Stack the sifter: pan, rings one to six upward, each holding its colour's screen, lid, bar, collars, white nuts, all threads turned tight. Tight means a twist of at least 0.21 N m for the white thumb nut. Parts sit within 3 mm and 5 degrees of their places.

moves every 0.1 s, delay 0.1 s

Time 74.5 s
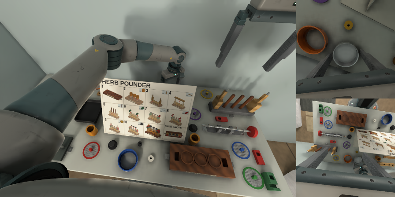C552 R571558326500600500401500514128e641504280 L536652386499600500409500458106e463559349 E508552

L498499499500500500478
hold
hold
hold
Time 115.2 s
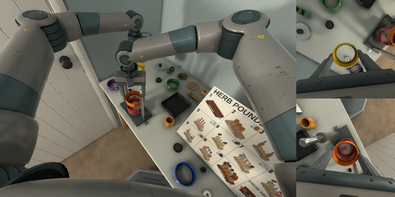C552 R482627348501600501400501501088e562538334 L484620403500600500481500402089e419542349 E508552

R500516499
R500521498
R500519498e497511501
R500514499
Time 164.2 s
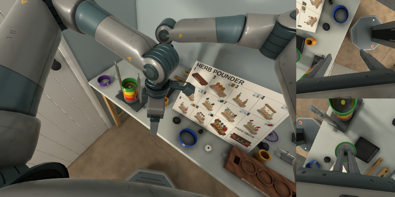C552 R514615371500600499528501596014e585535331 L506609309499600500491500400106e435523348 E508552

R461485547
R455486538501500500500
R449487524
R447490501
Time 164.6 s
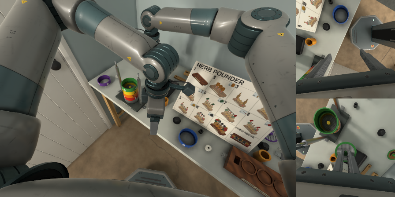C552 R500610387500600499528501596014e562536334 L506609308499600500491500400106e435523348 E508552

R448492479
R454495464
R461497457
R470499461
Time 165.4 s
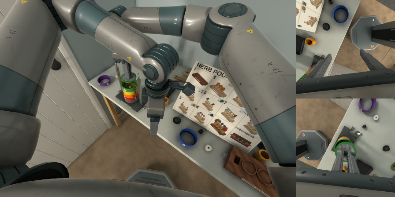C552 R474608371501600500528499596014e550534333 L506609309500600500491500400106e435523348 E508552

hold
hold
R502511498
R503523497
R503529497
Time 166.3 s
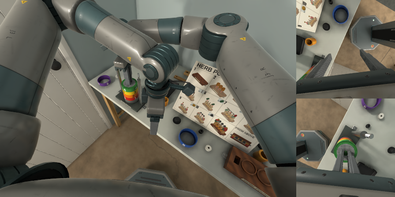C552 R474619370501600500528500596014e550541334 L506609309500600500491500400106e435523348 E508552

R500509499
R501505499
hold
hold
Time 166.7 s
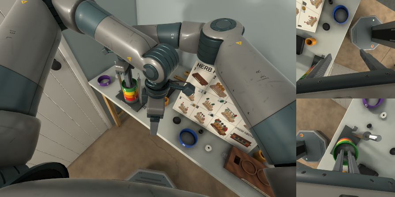C552 R474623370500600500528500596014e550542334 L506609309500600500491500400106e435523348 E508552

R501499498
hold
R501499498500500500514
R501499499
hold
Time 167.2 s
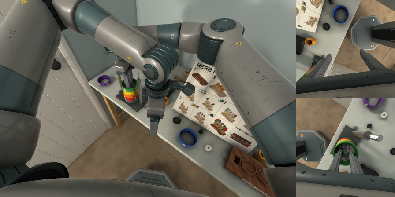C552 R474623370500600500528500596028e550542334 L506609309500600500491500400106e435523348 E508552

hold
R500497499
R500484499
R502470501
R512463513500500501500
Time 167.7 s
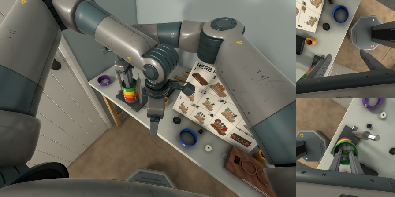C552 R474619370501600500528500596028e550540334 L506609309500600500491500400106e435523348 E508552

R525466526500500501503
R540476532
R551486528e531492500
R558495510e547493499
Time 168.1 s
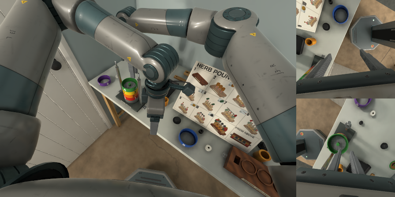C552 R486609380500600500528500596031e557535334 L506609309500600500491500400106e435523348 E508552

R560501490e561495496
R559505471
R556506462
R554507458
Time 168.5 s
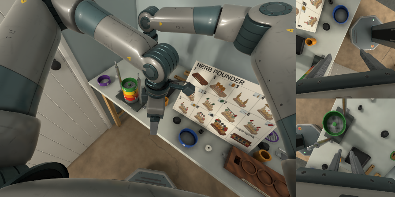C552 R506611374499600501528500596031e580533331 L506609308500600500491500400106e434523348 E508552

R553507457
R552507457
R552507457
R552508457
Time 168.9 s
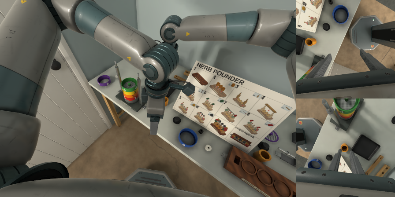C552 R525613359499600501528499596031e602532324 L506609309500600500491500400106e434523348 E508552

R553508457e554501472
R552508457
R552507457
R552507457
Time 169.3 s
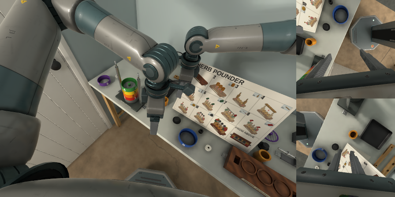C552 R543616345499600501528499596031e622533313 L506609309500600500491500400106e434523348 E508552

R552507457
R552507458e548506456
R552508458e547507452
R552508458e545507448
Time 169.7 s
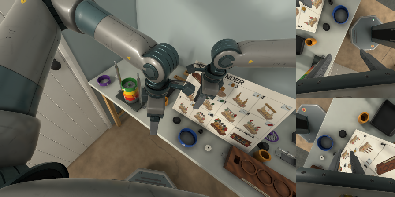C552 R562619330499600501528500596031e640535297 L506609309500600500491500400106e434523348 E508552

R551507457e543510444 L501500499
R551507457e540511440 L510506498
R551507458e538513435 L522513497
R552508458e535514430 L535521496
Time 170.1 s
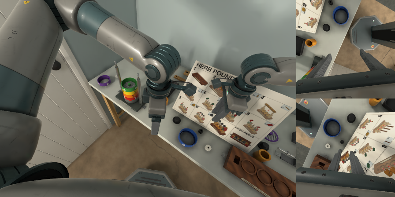C552 R581622315499600501528500596031e655539275 L510611309500600500491500400106e438525349 E508552

R552508458 L543526496500501499500
R552507458 L547529496
R551507458 L548529495
R551507458500501499500 L548529495
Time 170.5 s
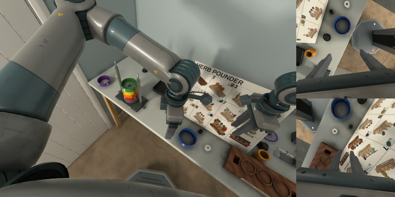C552 R599626301499600500528500596031e664546247 L525621307500600499490499401106e455533350 E508552

R550507457 L548528495
R551507457 L547528495
R551507458e493522416 L544526495501501499500
R552507458 L537522496e536517490
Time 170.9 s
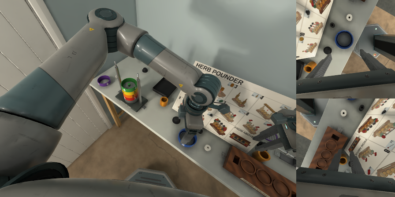C552 R618628286499600501529500596031e665553215 L542631306500600500489499401106e472542348 E508552

R551507458 L528517497
R551507458 L517509499
R551507458
R551507458e475513443
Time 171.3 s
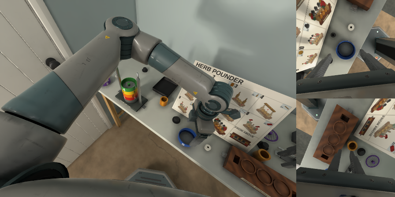C552 R636631271499600501529500596031e658559189 L550636306500600500489500401106e479545346 E508552

R551507458e475511450
R551507458e476508457
R552507458e477505462
R550506459e480503470
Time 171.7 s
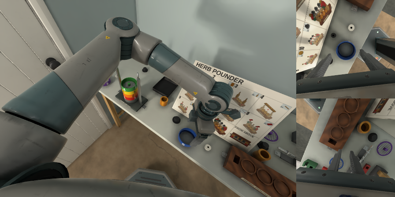C552 R655634257499600501529500596031e649562171 L550635306500600500489500401106e479545346 E508552

R547506461e483504477 L499499499
R539505467e487503483
R531504475e492502490
R518501485
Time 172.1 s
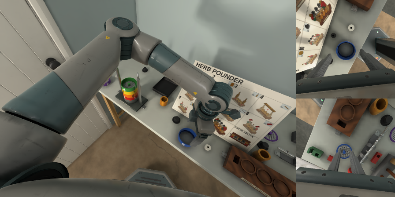C552 R670636245499600501529500596031e643564164 L550636306500600500489500401106e479545346 E508552

R508500493
hold
hold
hold
hold
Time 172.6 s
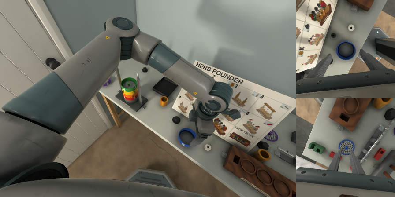C552 R672636243500600500529500596031e643564163 L550636306500600500489500401106e479545346 E508552

hold
R497498501
hold
hold
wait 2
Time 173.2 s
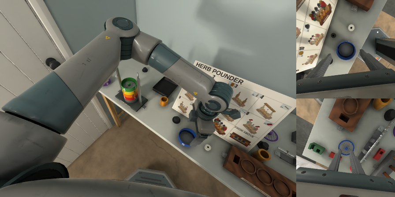C552 R672636243500600500529500596031e643563163 L550636306500600500489500401106e479545346 E508552

R500513501 L497513499
R501527502e504506507 L496526499
R501538502e505508509 L496536499
R501537501e504507507 L498535500
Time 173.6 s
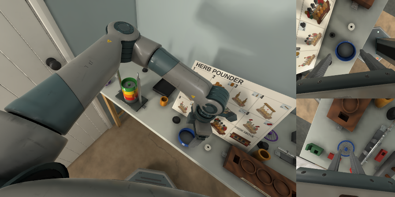C552 R672644244500600500529500596031e644565165 L550643306500600500489500401106e479550346 E508552

R500531499e503506506 L499529499
R499522499 L498521498
R499511499 L499511499
R499504499 L498505499500500500500
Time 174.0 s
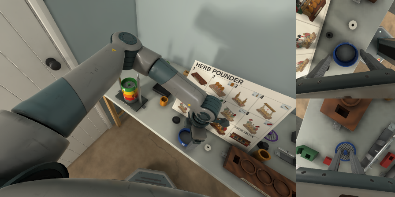C552 R672654244499600500529500596031e645566166 L549652306500600500489500401106e479556345 E508552

hold
R499499500500500500479 L499499499500500500479
hold
hold
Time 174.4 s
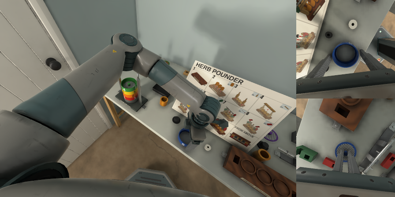C552 R672654244499600500529500596014e645566166 L549652306500600500489500401089e480556345 E508552

hold
R499498499500500500495
L499499499500500500495
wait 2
R499484499500500499500 L499485499
R498468500e498496496 L498469500
R494450502e498492495 L494451502
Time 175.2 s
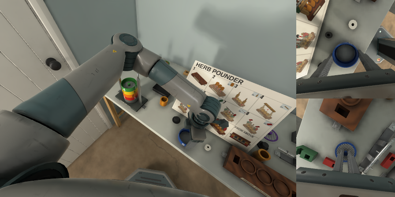C552 R672651244500600500529500596014e644565165 L549650305500600500489500401089e479553345 E508552

R489441506e501492499 L488443504
R480440513e506490506 L477443508
R470446522e511492513 L465450512
R460457529e516493522 L453462517
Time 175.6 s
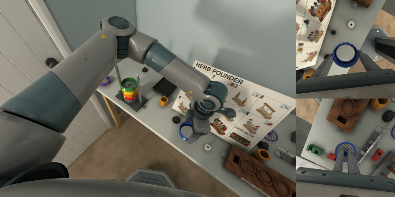C552 R668632247501600501529499596014e645562166 L544631308500600500489500401089e470540348 E508552

R453469535e520494529 L445473520
R449484538e522495533 L441481522
R447498539 L440485522
R449510537 L439487522500500500500
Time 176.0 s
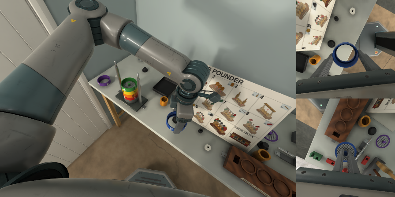C552 R652622260501600500529500596014e653560177 L526621315501600500489500401089e448534351 E508552

R453517534 L439488522e431490497
R461518528 L439488523
R469516521 L439488522
R481510512 L439488522
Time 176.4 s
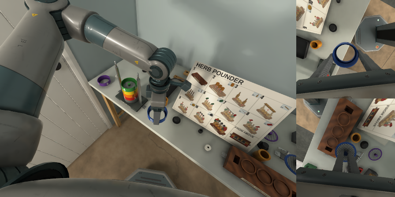C552 R637628271501600499529500596014e660557191 L505617323501600500489500401089e422531349 E508552

L439488522
L439488522e433496476
L439488523500500501500e434495472
L439488523
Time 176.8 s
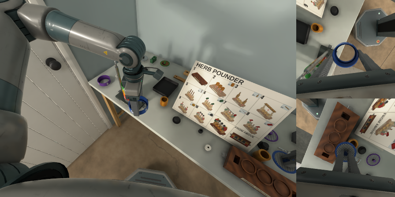C552 R634630274500600500529500596014e661556193 L484613332501600500489500401089e397529341 E508552

L441488525
L448488533
L459488542
L481491551e493498495
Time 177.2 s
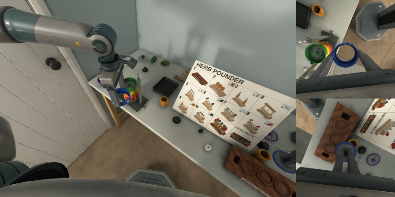C552 R634629274500600500529500596014e661556193 L464609342501600500489500401089e379531331 E508552

L504494555
L523496554
L532498549
L531499540
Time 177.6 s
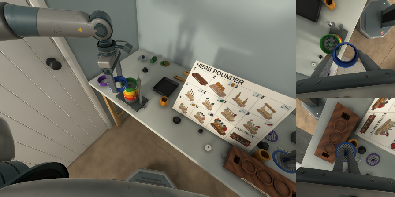C552 R634630274500600500529500596014e661556193 L465607361500600499489499401089e387530336 E508552

L525499530
L515499517
hold
hold
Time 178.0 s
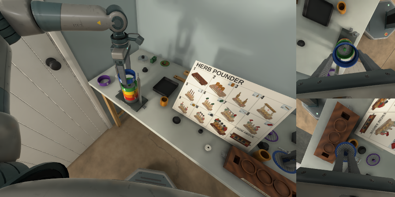C552 R634630274500600500529500596014e661556193 L473607371500600499489499401089e394531340 E508552

hold
hold
L499510499
L499519499
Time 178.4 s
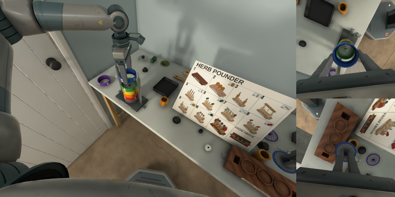C552 R634630274500600500529500596014e661556193 L473607371500600500489500401089e394531340 E508552

L499523498
L499520499
L499514499
L499510499e501503501
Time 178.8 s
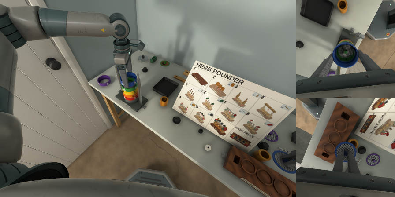C552 R634630274500600500529500596014e661556193 L473615371500600500489500401089e395535341 E508552

L499506499
L499502499
hold
hold
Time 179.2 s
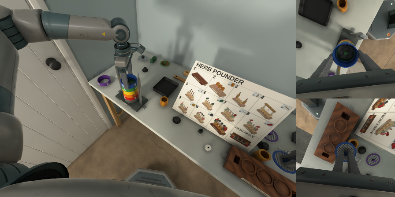C552 R634630274500600500529500596014e661556193 L473617371500600500489500401089e395535341 E508552

L499499499500500500515
hold
hold
hold
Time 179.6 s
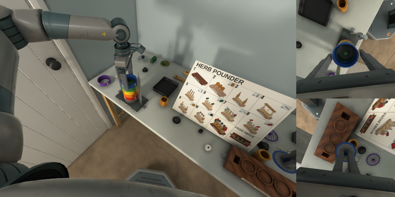C552 R634630274500600500529500596014e661556193 L473617371500600500489500401104e395535341 E508552

R493498504 L499491499
R482496513 L499477499
R468493524 L491466505
R457491533 L476463515
R449489538 L462474526500500500503
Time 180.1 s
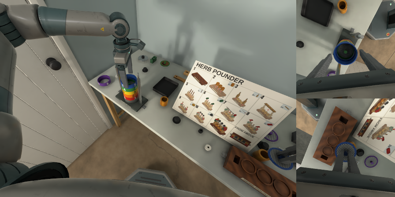C552 R627628279500600500529500596014e664554206 L472609372500600500489500401104e393531340 E508552

R446489540 L452493533
R446489540 L449512536e479511490
R447489539e496481587 L449525536e482516492
R447489539 L451531535e487518495
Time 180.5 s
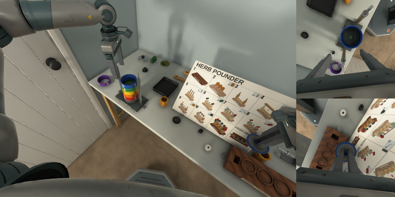C552 R609625294501600500529500596014e667548236 L456607384500600500489500401107e385533335 E508552

R447489539 L453535534
R447489539 L454537534
R447489540 L454538533
R447489540e466483576 L456536532
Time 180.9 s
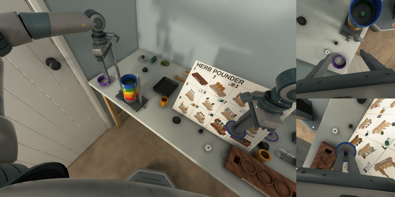C552 R591621308501600500529500596014e660542266 L440620396500600499489499401107e382541334 E508552

R447489540 L457535531
R447489539 L462531528
R447489540 L469525523
R447489539 L479516516
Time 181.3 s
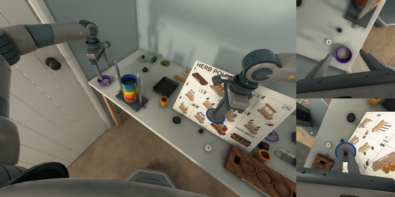C552 R572618322501600499529500596014e646537290 L425633407500600499489499401107e383548335 E508552

R448489539e453489552 L490508508
R448489539
R449489540
R448489540 L500498498
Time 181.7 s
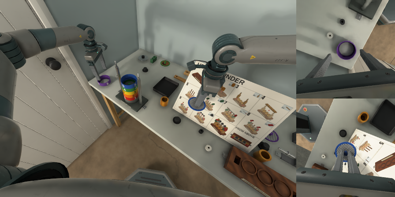C552 R553614337501600499529500596014e629533308 L421636410500600500488500401107e384550335 E508552

R448490540
R448490539
R449490539
R449489539e443496528
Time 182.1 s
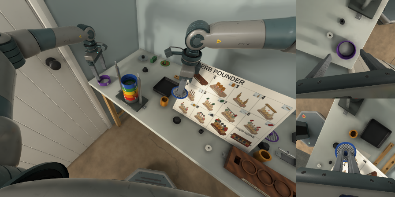C552 R535611351501600499529501596014e610532320 L421636410500600500489500401107e384550335 E508552

R449489539501499500500
R449489539
R449489540
R449490539
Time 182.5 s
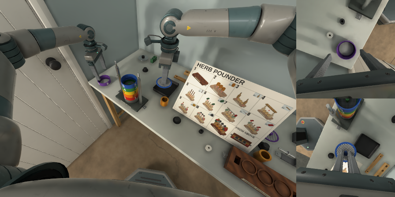C552 R516607366501600499528501596014e589531329 L421636410500600500489500401107e384550335 E508552

R448489538
R445490531
R442490521
R442492505
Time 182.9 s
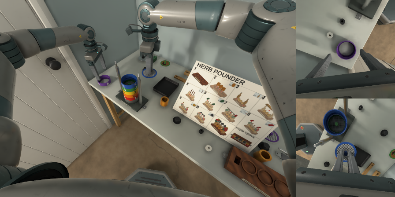C552 R497604378501600499528501596014e565532333 L422636410500600500489500401107e384550335 E508552

R445493487
R454495475
R466497471
R479499477
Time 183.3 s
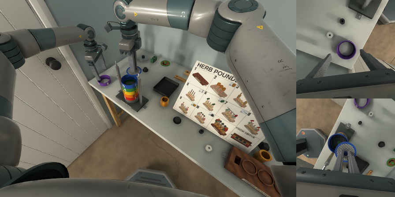C552 R478602375501600500528500596014e552531332 L422636410500600500489500401107e385550335 E508552

R491499487
R497499494
hold
hold
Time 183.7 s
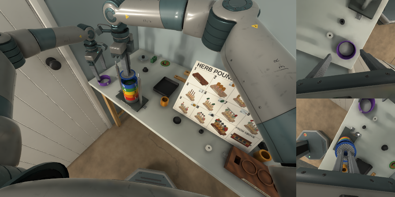C552 R474602370501600500528500596014e550531332 L422636410500600500489500401107e384550335 E508552

hold
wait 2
R503500498 L502498499
L503498499
R503499498
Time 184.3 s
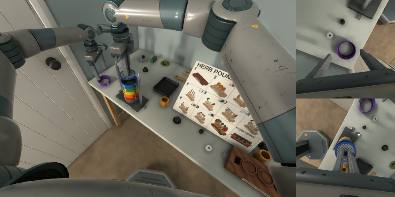C552 R474602370501600500528500596014e551531332 L422636410500600500489500401107e385550335 E508552

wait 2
R501499498
hold
R501507498 L500498498500496500500
R501517499 L500498497500489500500
